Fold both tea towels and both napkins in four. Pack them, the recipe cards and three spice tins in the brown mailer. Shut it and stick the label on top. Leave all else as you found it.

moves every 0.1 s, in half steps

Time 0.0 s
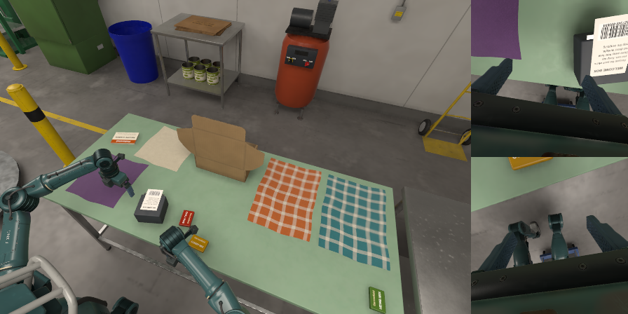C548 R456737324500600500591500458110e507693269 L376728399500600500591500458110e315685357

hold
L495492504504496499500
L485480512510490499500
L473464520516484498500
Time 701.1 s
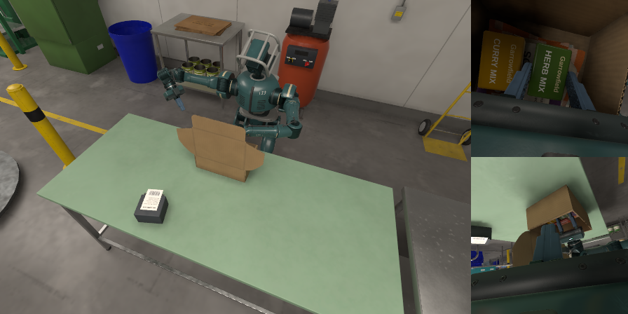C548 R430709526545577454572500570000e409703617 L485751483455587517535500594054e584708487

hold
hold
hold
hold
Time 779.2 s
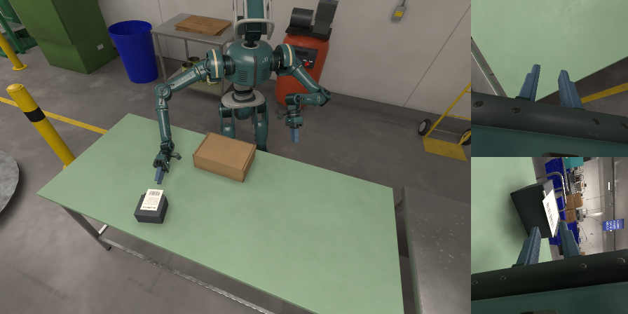C548 R410743419495518402499402482030e406684530 L586715468514582445480557580030e633693544

R502502476
R501500491
hold
hold
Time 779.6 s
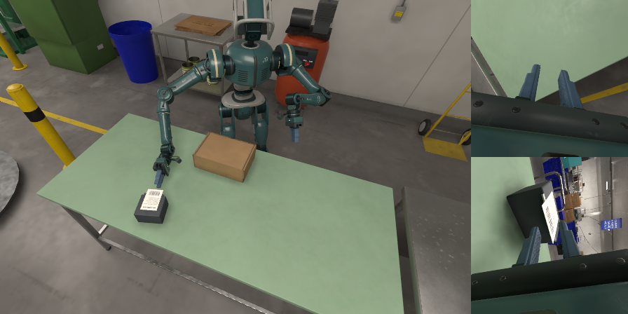C548 R410743416494517402499401483030e408686528 L586714468514582445480557580030e633693544

R500500500500500500490
R499502496
R497502492
R498502488497500499500
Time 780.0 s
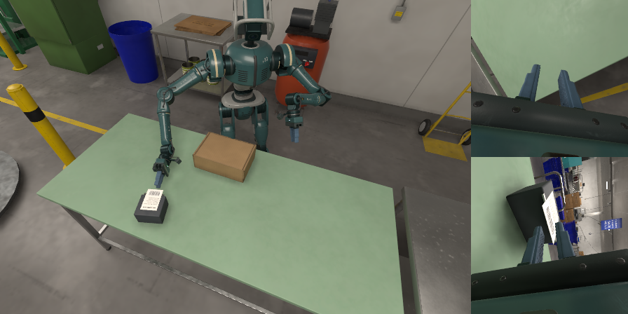C548 R410744415494517402499401483020e409686527 L586714468514582445480557580030e633693544

R498502488496500499500
R498502488
R498502488498500501500
R498502488498500501494
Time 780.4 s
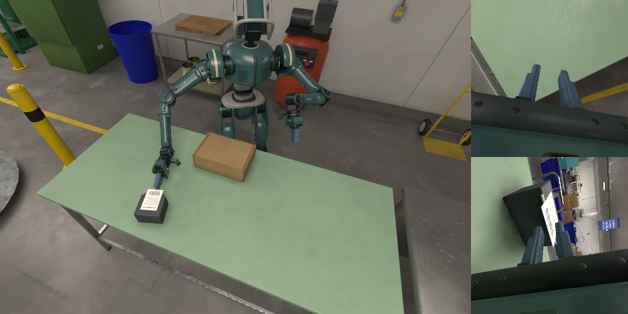C548 R409744412494515401499401485020e411688526 L586714468514582445480557580030e633693544

R498502488498500501500
R499502490498500501500
R499500490
R498502488
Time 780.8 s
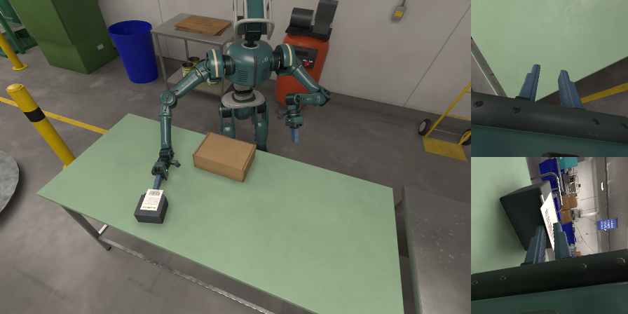C548 R409744410494514401499401486014e413690524 L586714468514582445480557580030e633693544

R500502487498500501500
R500502487
R500500487
R498500488
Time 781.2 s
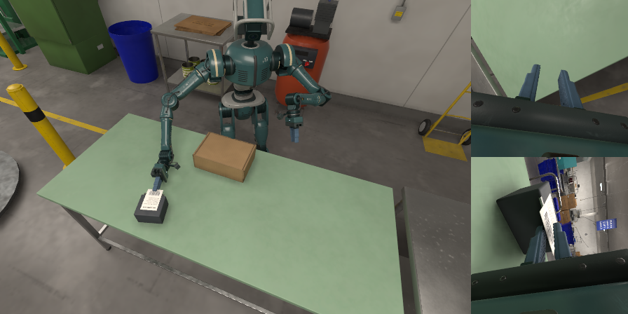C548 R409745408494513401499401487014e415691522 L586714468514582445480557580030e633693544

R499500490
R500500489497500499500
hold
hold
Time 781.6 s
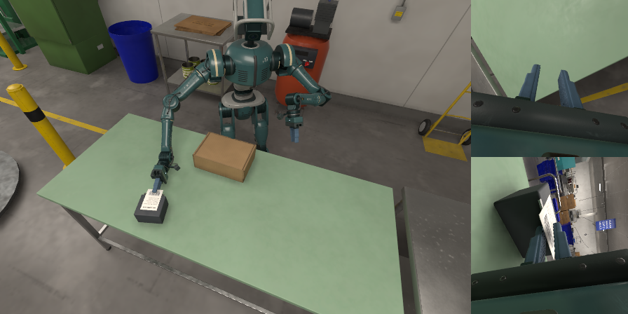C548 R409745406494512401499401488014e417693520 L586714468514582445480557580030e633693544

hold
hold
R499500498500500500486
hold
R500500500
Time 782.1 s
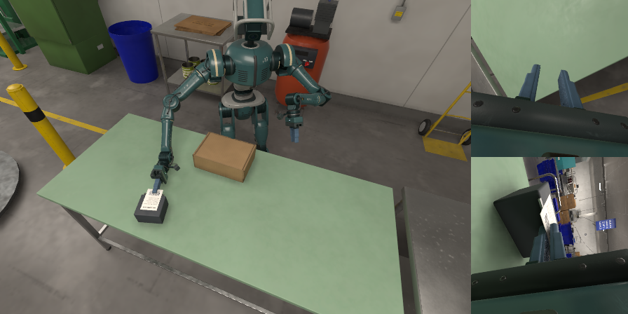C548 R409745406494512401499401488002e417693520 L586714468514582445480557580030e633693544

hold
hold
hold
hold
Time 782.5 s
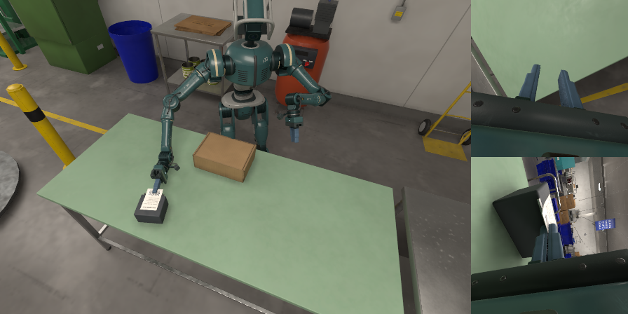C548 R409745406494512401499401488000e417693520 L586714468514582445480557580030e633693544

hold
hold
R499500504
R501498508502500499500
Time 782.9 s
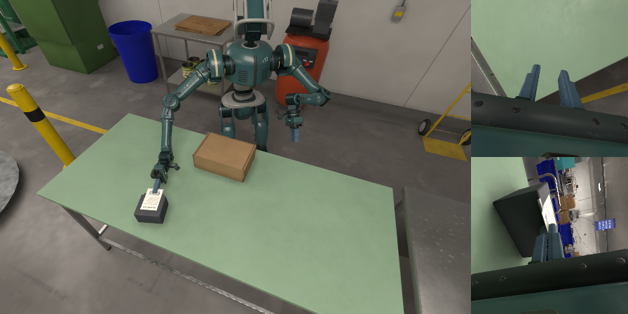C548 R409745406494512401499401488000e417693520 L586714468514582445480557580030e633693544

R500496513
R502496512
R502496512
R500494511
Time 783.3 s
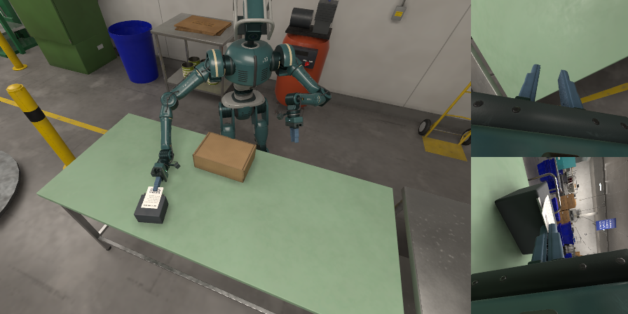C548 R409744409494512401499401488000e414691522 L586715468514582445480557580030e633693544

R500496513
R500494513
R501496510502500499500
R501496510
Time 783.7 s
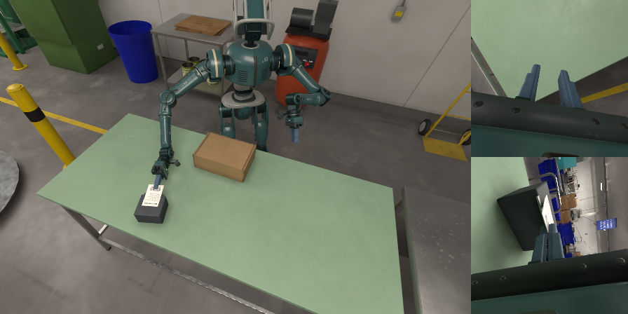C548 R409743411494513401499401487000e412689525 L586714468514582445480557580030e633693544

R501496510
R500496511e491486505
R501496510
R500494511
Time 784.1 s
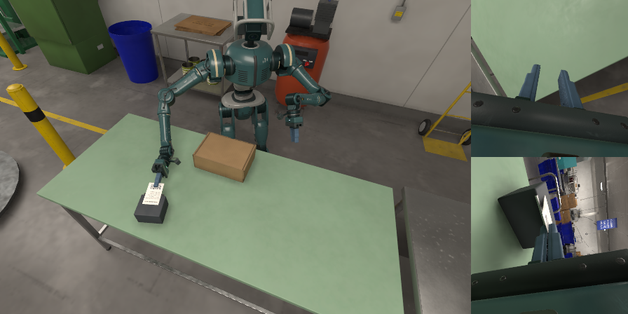C548 R409742413494513401499401487000e410687526 L586715468514582445480557580030e633693544

R501498510
R501498508
hold
hold
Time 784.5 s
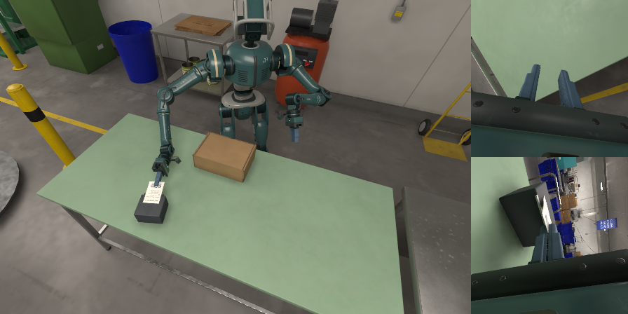C548 R410741415494513401499401487000e409686527 L586714468514582445480557580030e633693544

hold
R498488518503500501500
R497476535
R498464556502500499500
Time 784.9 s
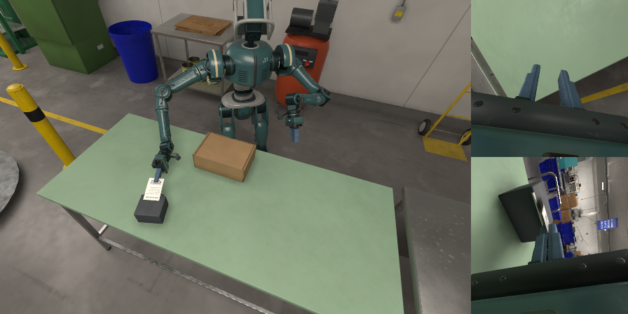C548 R409738419494514401499401486000e406683530 L586714468514582445480557580030e633693544

R506460566504500499500
R514456569502502499500
R523458566502504499500
R531462565502506499500
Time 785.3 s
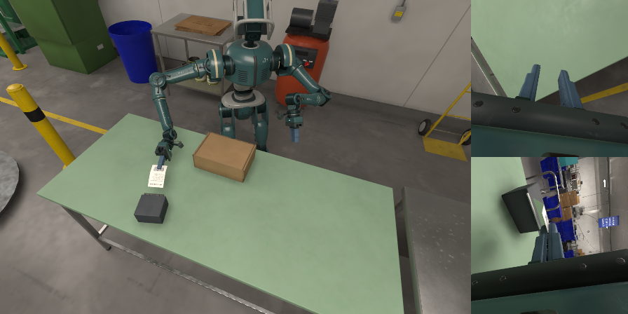C548 R412729433492516402498401484000e399671540 L586714468514582445480557580030e633693544

R535462564502508499500
R540464565503508501500
R545464563501508502500
R554468562500508500500
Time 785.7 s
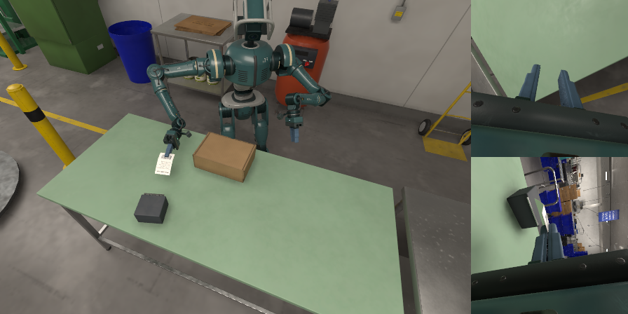C548 R421721446486517402498401483000e396663546 L586714468514582445480557580030e633693544

R556470557500508500500
R548478545502508499500
R535486528
R520494514500502500500
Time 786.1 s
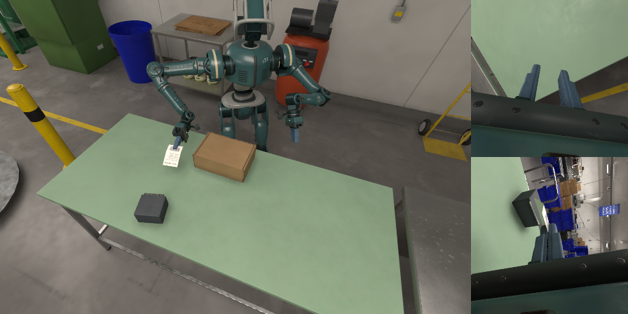C548 R430717455482518403497402483000e396661548 L586714468514582445480557580030e633693544

hold
hold
hold
R501500497
R502500495 B500500499
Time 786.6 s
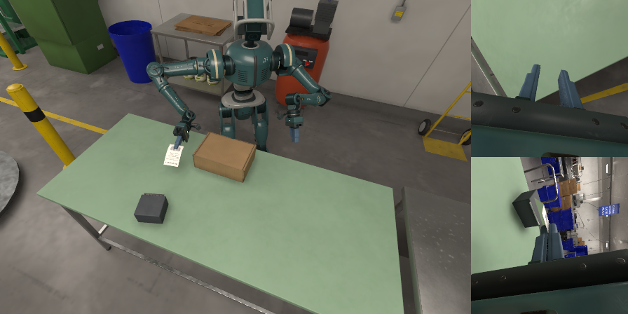C548 R430717455481517403497402483000e396661548 L586714468514582445480557580030e633693544

R504498494500498500500 B499501497
R507498491 B499501495
R509498488500498500500 B498502494
R512500485500496500500 B498502492
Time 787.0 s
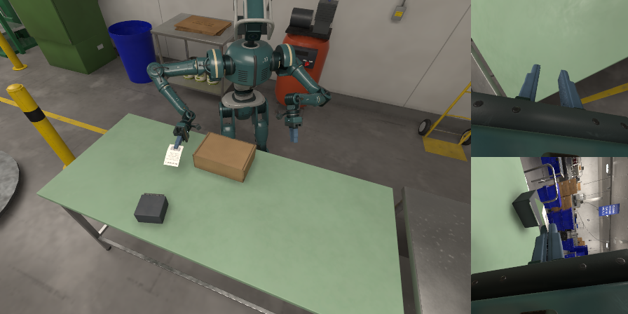C548 R430717455482518403497402483000e396662549 L584714468513582444482557580030e633693543

R513500483500496500500 B498502491
R516500479500496500500 B498502489
R519500476500496500500 B497503488
R522500473500494500500 B496504486
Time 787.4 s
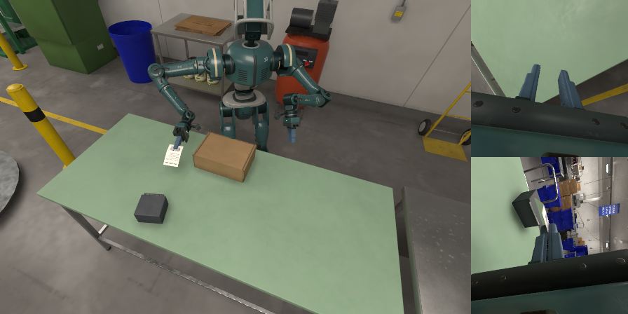C548 R430717455481517403497402483000e396665552 L581715467511582444484557581030e632693541

R524498472500494500500 B496504485
R525500470500494500500 B496504484
R527500467500492500500 B496504483
R528500465500492500500 B495505482
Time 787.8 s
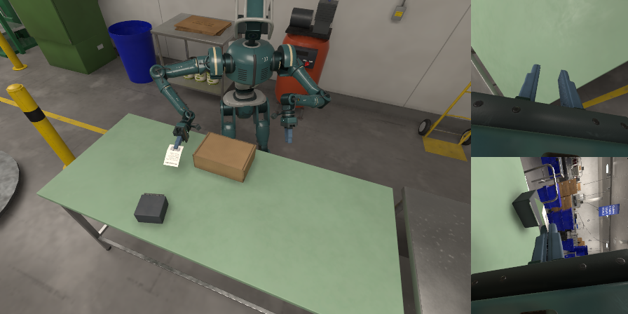C548 R430717455482517403497402483000e397669556 L576714467508582444488557581030e631693538

R532498463500492500500 B495505480
R534500463500492500500 B495505479
R533500461500492500500 B495505479
R534500458500490500500 B494506478
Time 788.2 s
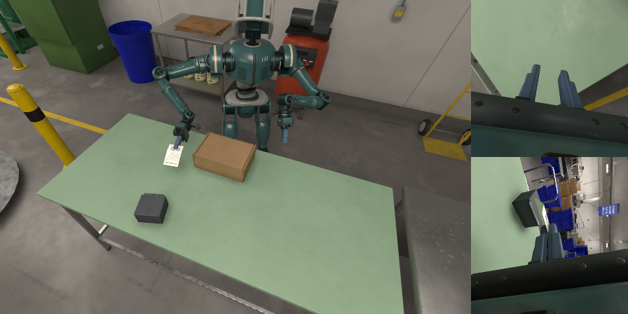C548 R430717455481518403497402483000e398674561 L570714467505582443493557582030e629693534

R536498458500490500500e513516466 B494506477
R538498457500490500500 B494506476
R538498453500490500500 B494506476
R538502453500490500500 B494507475
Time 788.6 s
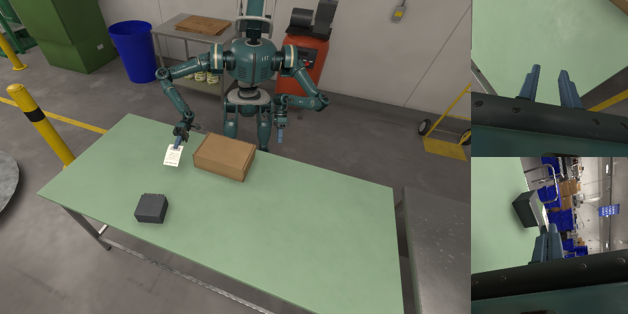C548 R430717455481518403497402483000e401678565 L563714467501582443499557582030e627693530

R539500454498490501500 B494507475
R540498452500490500500 B494507474
R540498452500488500500 B494506474
R538498453500490500500 B494506474
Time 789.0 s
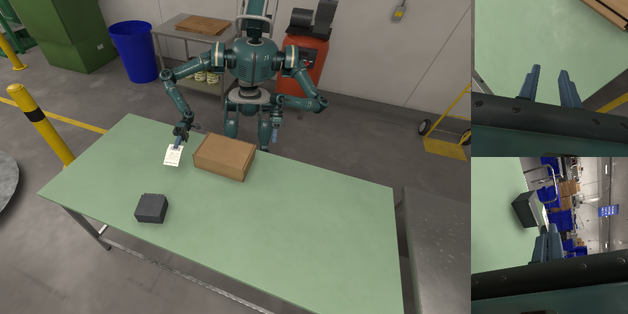C548 R430717455481517403497401483000e405682570 L556714467497582443505557582030e624693526

R538500453500490500500 B493506474
R540500452500490500500 B493507474
R540498452500490500500 B493507474
R541500454500490500500 B494507475
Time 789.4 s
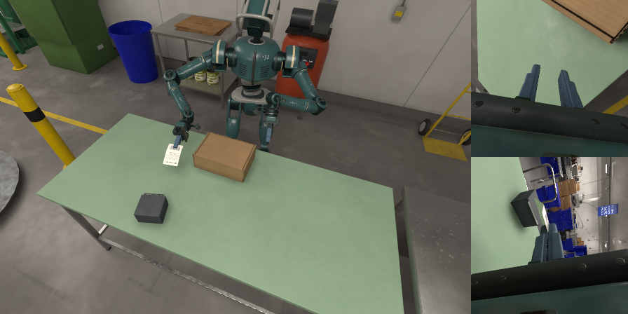C548 R430717455481517403497402483000e409686574 L549714469492582443511557581030e621693522

R539500454500490500500 B494506476
R537500455500490500500 B494506476
R535500456500490500500 B494506476
R536500458500490500500e520502461 B494506476
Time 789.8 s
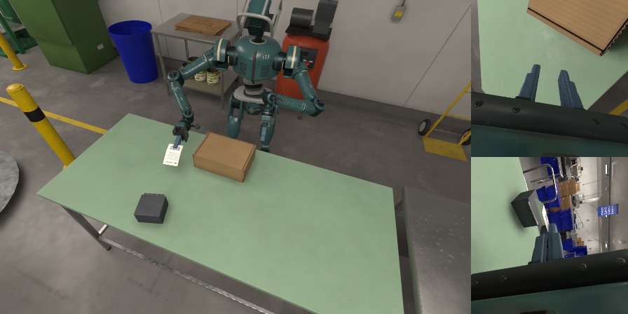C548 R429717455481517403497401483000e414688576 L542714470489582444517557580030e618693518

R536498458500490500500e520500461 B495506477
R532498459500492500500e519502464 B495505478
R531500462500492500500e520504466 B495505479
R530502464500492500500 B495505480
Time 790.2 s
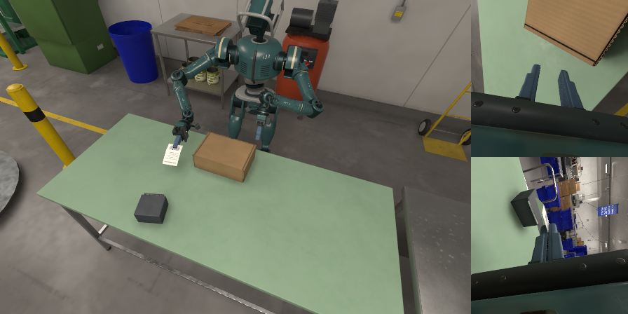C548 R429717456481517403497402483000e419688578 L536714472485582445522557579030e614693515

R529498467500492500500 B495505482
R527498467500494500500 B496505483
R525500468500494500500 B496504484
R522500471500494500500 B496504485
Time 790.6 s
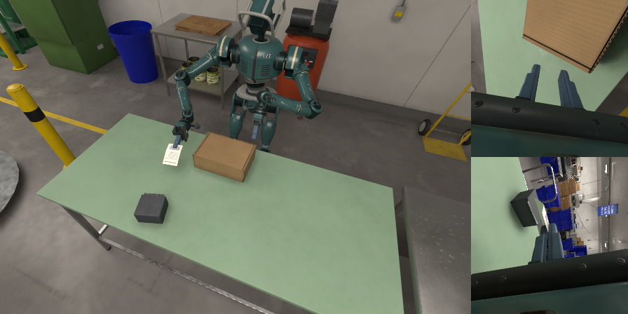C548 R429717455481517403497402483000e423689580 L531715473482582446525557578030e612693513

R519500474500494500500 B496503486
R518498479500496500500 B497503488
R516500479500496500500 B498503489
R515500482500496500500 B498502491
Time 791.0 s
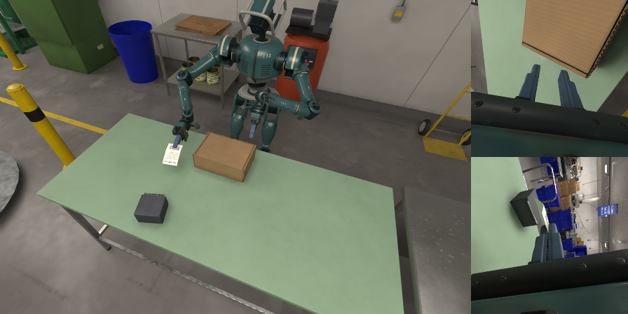C548 R429717456481517403497402483000e427689581 L528714475480582446528557577030e610693511

R512500485 B498502492
R509500490500498500500 B498502494
R506500492500498500500 B499501495
R506500494 B499501497
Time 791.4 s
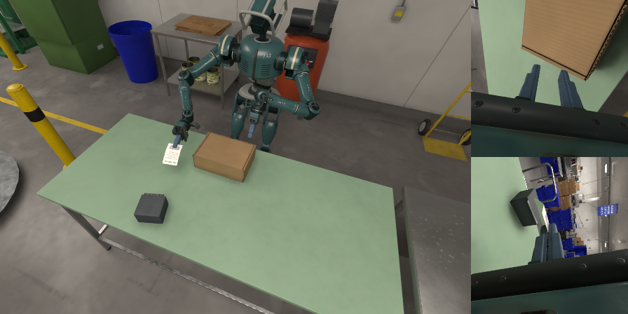C548 R429717456481517403497402483000e428690581 L527714475479582447529557577030e609693510

hold
hold
hold
R499500498
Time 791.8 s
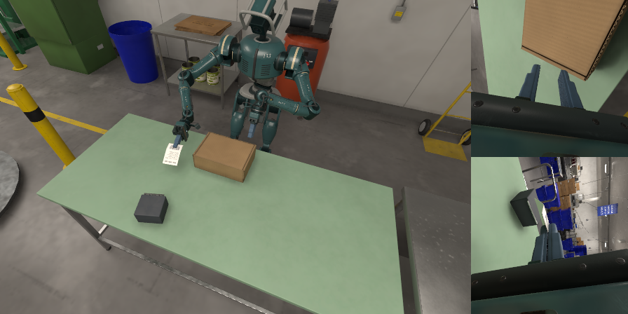C548 R429717456480517403497402483000e429690581 L527714476479582447529557577030e609693510

hold
hold
hold
R517500505 L499500496503500501470
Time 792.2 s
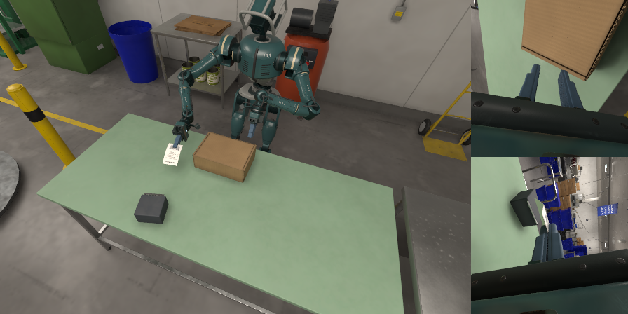C548 R429717456480517403497402483000e429690581 L527714476479582447529557577030e609693510

R536498511500502500500 L497498491504502501500
R559498517500504500500 L495498485509504501500
R571498522500504500500 L494496483510504503500
R578500523502504499500 L491496482511504502500
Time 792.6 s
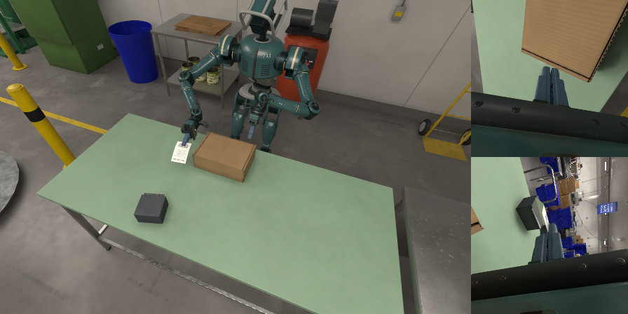C548 R442716460478517404496401483000e429691582 L526714472477585452530553579000e608692510

R576500524 L491498482511504502500
R578500523500504500500 L489498481511502502500
R576500524 L489500481510502503500
R576500524500504500500e518512485 L487500481510504503500
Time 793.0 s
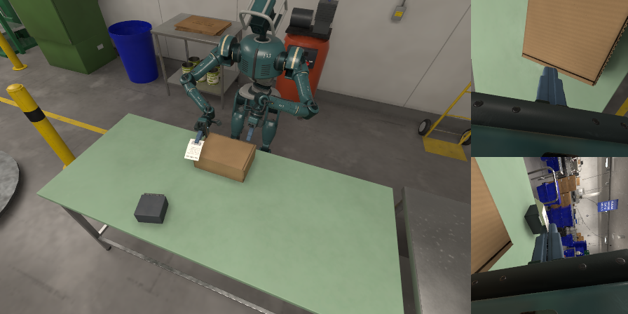C548 R458716465476517405495402483000e431694581 L524714468475588460531547583000e606691509

R577500526500506500500e521512480 L490502482511504502500
R579502525500506500500 L488500483513504502500
R581504526503506501500 L486500486514504504500
R580504527503506501500 L483502487513502502500
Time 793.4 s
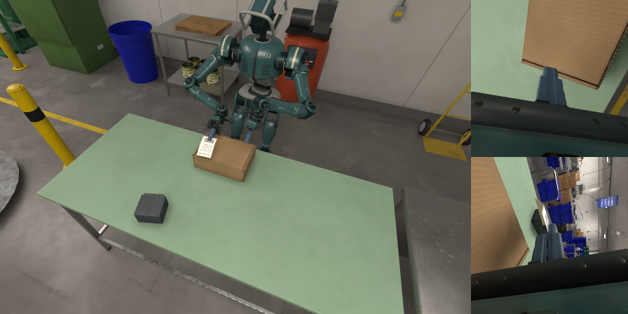C548 R474716470471518406495402483000e437697577 L521714465472591469533539586000e602690508

R580506529502506499500 L482504485511502502500
R576506528502506499500 L478502485511502502500
R569508527502506499500 L474502481514502504500
R558514526502506499500 L464506483516504503500
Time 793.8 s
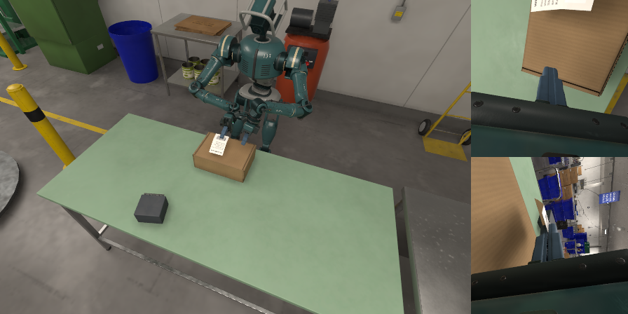C548 R489717476467519407493402482000e445702572 L516715462470593479533531589000e596688507

R545520525 L461508484516504503500
R532524518502504499500e523512494 L460510489515502501500
R522522514 L465510491511502502500
R511514507 L477506495507502502500
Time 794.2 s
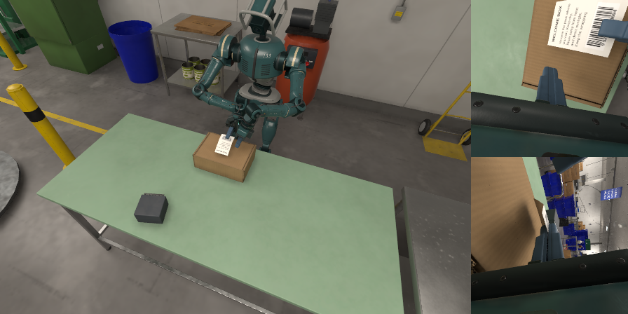C548 R495722480465521408493402481000e451706571 L508717459468594489535523591000e586685507

hold
hold
hold
R500506500 L496504499
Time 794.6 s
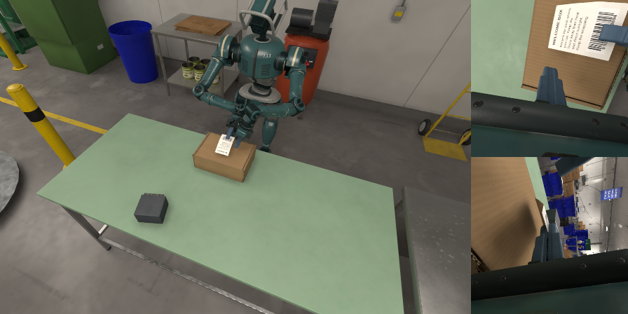C548 R496722480465521408493402481000e451706571 L508717459468594489535522591000e585685507

R500514500 L488506502
R500522500 L479510505
R500522500 L475512507
R501522502 L473512507
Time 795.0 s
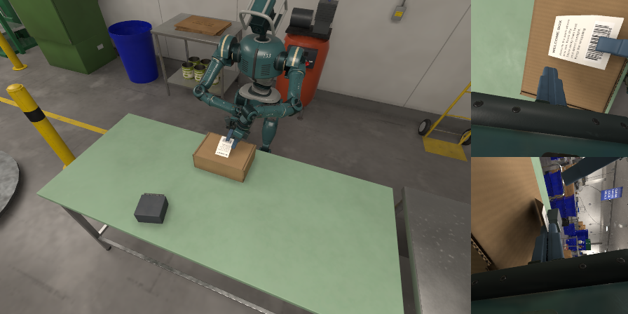C548 R495726480465520408493402481000e452707572 L504719460468594489535522591000e582685507

R502520506 L473512507502498499500
R503516508 L473510507
R502514506 L474510509502500499500
R501514504 L474512509
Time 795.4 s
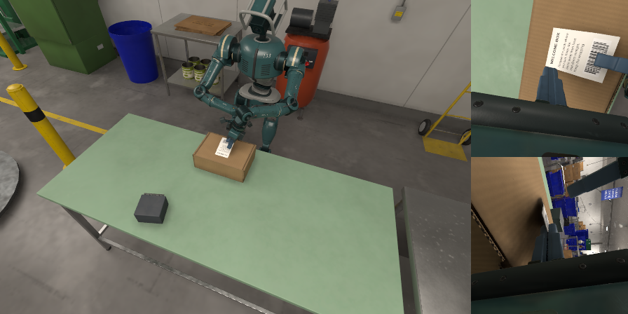C548 R496730481465520408493402481000e452709573 L498722462468594490535521591000e577685509

R501514504 L473516507
R501514504 L475516507
R501512504 L475516507
R501510502 L479516505
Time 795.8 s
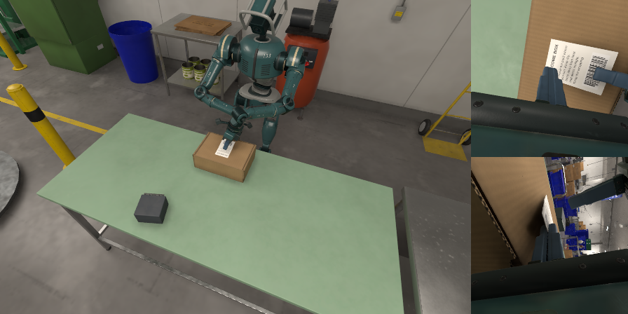C548 R496732482465520408493402481000e453710573 L493725463469594490535521591000e572685510

R500508500 L481516507
R500506500 L487512505
R500504500 L491510503
hold
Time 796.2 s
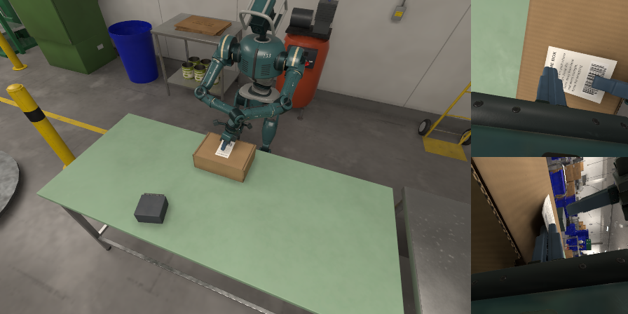C548 R496733482466520408493402481000e453711574 L490727464469594490535521591000e569686511

R500502500 L498502501
hold
hold
L497506499
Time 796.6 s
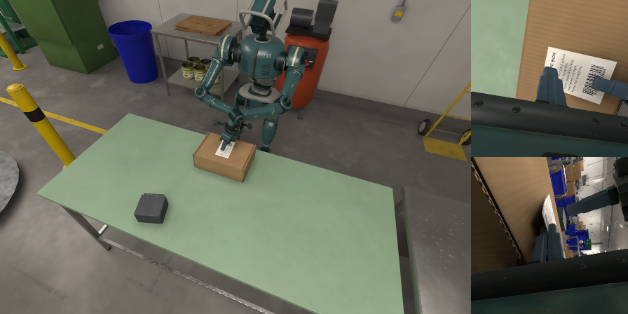C548 R496734482466521408493402481000e453711574 L490727464469594490535521591000e569686511

L493514498501500497500
L491520499
L490518497
L492518496501500497500
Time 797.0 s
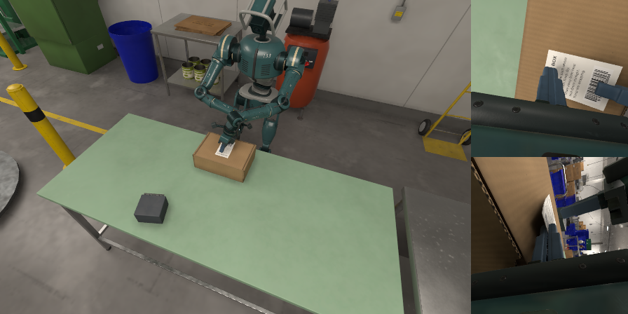C548 R496734482465521408493402481000e453711574 L488731464470595491535520592000e566685512

L493516498
L494510500
hold
L500500500
hold
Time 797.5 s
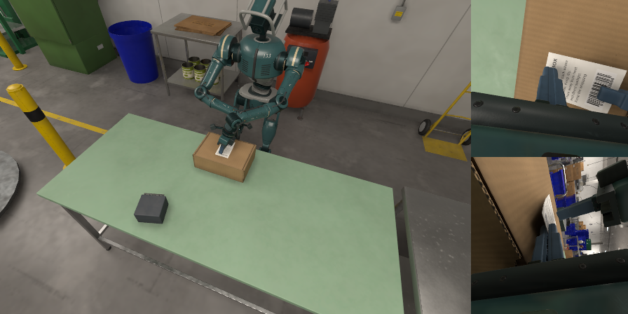C548 R496734482465521408493402481000e453711574 L487733464471595492535519592000e563685513

hold
L500502500
hold
L500504500
L500506500
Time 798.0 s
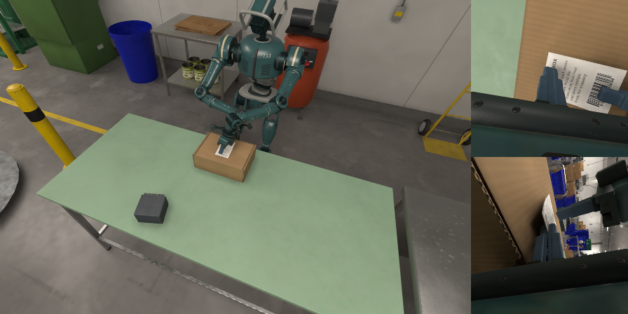C548 R496734482465521408493402481000e453711574 L487733464471595492535519592000e563685513

L500508500
L500506500
L500506500
L500506500
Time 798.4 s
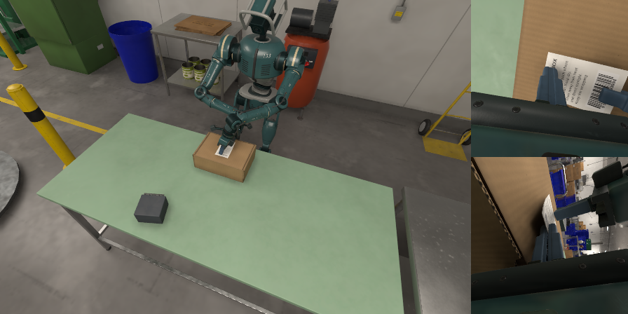C548 R496734482465521408493402481000e453711574 L488735464471595492535519592000e563686514

L498506501
L498504501
L498506501
L500508500
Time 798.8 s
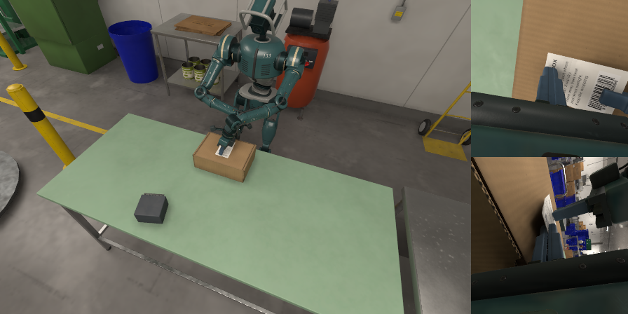C548 R496734482465521408493402481000e453711574 L487736464471595492535519592000e563686514

L500508500
L500500500
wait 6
L500502500
L499504498
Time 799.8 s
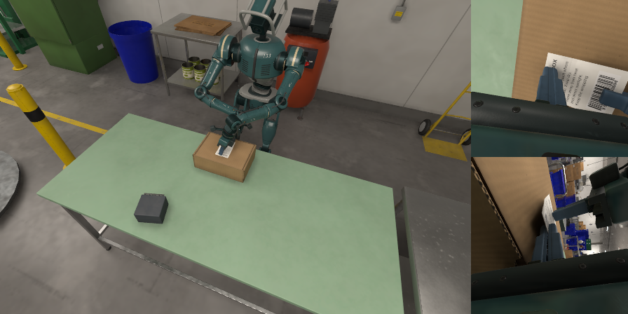C548 R496734482465521408493402481000e453711574 L487736464471595492535519592000e563686514

hold
hold
L497504499
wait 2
R500498500
